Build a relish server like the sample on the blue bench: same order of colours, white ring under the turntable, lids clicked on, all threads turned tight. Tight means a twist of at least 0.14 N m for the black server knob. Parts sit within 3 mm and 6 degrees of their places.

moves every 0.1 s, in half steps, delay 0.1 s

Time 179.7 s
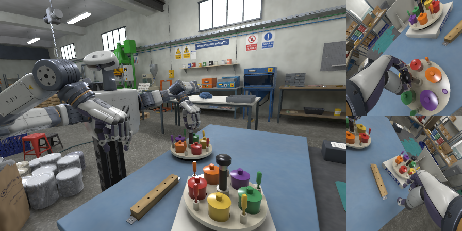C513 R459545355501600500600499505021t515521624i515573626m507543574r490540566l479539560e361530363 L518566459500600501439500579032t515480624i524433625m506433625r490457555l478458550e530526557

L499502499500596500500
L499502499499596501500
L499500499497580500500
L499500499497556500500
L500502500500538500500
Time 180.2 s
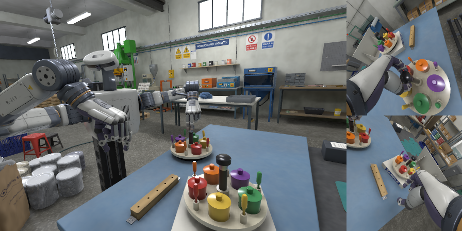C513 R459545355501600500600499505021t515521624i515573626m507543574r490540566l479539560e361530363 L518566459501600500517500598032t516481624i524434625m506434625r490457555l478458550e528531563

L500502500500532500500
L500502500500532500500
L500502500501532501500
L500502500501538501500
L500502500500560500500
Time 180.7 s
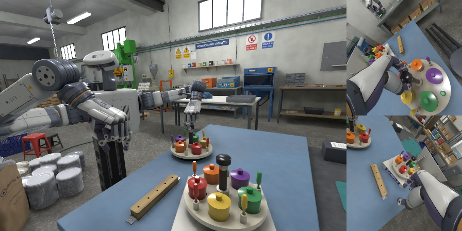C513 R459545355501600500600499505021t515521624i515573626m507543574r490540566l479539560e361530363 L518566459501600500547500588032t516481624i524434625m506434625r490457555l478458550e530531559

L500502500500582500500
L500502500501592499500
L500502500501594499500t500479495i498511497m501509496
L500502500501596499500
L500502500503596500500
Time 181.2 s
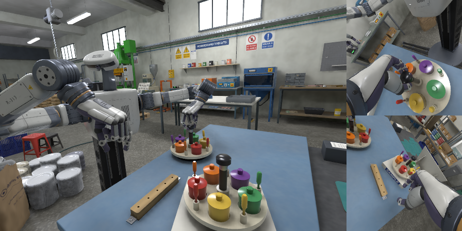C513 R459545355500600500600500505021t515521624i515573626m507543574r490540566l479539560e361530363 L517566459501600499593499536032t516481624i524434625m506434625r490457555l478458550e535531544

L501502499503594500500
L501502499501594499500
L501502499501582499500
L501502499501546499500
Lt498479495i498511497m500509497
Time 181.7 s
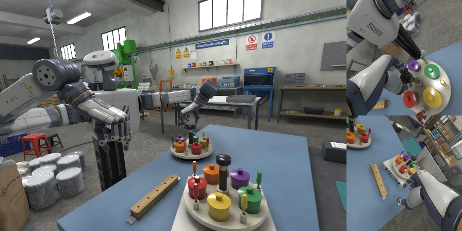C513 R459545355500600500600500505021t515521624i515573626m507543574r490540566l479539560e361530363 L517566460500600499588500452032t517481624i524433625m507433625r490457555l478458550e538532523

hold
hold
L503498497500500500500t499487498i499507498m500506498
L504496496500494500500t500498500i500501500m500501500e499484504
L504496496500458497500t501502500i500498500m500499500e498480533
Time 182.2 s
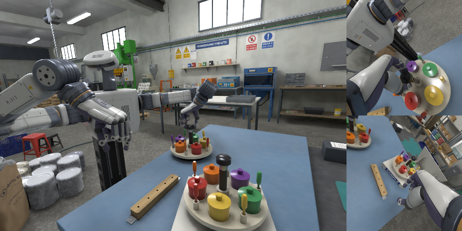C513 R459545355501600500600499505021t515521624i515573626m507543574r490540566l479539560e361530363 L518566460500600500586500450032t516480624i524433625m507433625r490457555l478458550e538532522

L504496496500418497500t501504500i500497500m500497500
L504498499499396499500t500507500i499492500m500492499r500501501l500501501
L503500500497392500500t499504500i499492500m499491499r500503503l501503503
L501500501499394501500t499500500m499494499r500501505l500501504
L501498501499394501500t499498500i500498500m499498500r500503505l500501503
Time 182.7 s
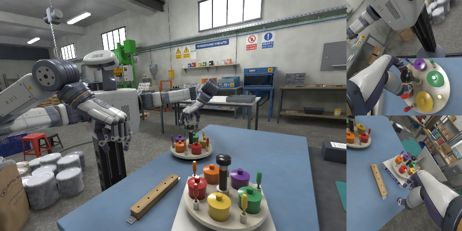C513 R459545355501600500600499505021t515521624i515573626m507543574r490540566l479539560e361530363 L518566459501600500599499514047t516486624i523424626m507424625r490458557l478459552e537531538

L500498500497392500500m500501500r500501506l500500506e472500592
L500498500499392499500i500501500
L499498501497394500500r500499503
L500500500497394500500r500500502
L500500500497398500500
